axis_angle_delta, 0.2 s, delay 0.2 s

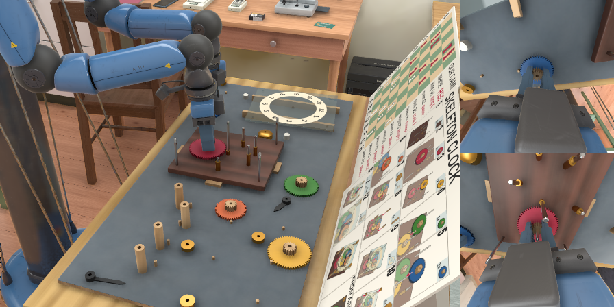R 464 -44 48, 8 3 -100, 33 -94 0, 20. L 391 152 27, -1 0 -100, -34 -94 1, 19. Base. Camera 822 -965 685, -26 79 -56, 95 31 0

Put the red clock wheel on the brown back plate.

right position: 0.0 0.0 0.5; rotation: 0.06 -0.20 -0.98 0.3; gripper: 3.1
left position: 0.0 0.0 0.0; gripper: 0.0
base: 0.0 0.0 0.0
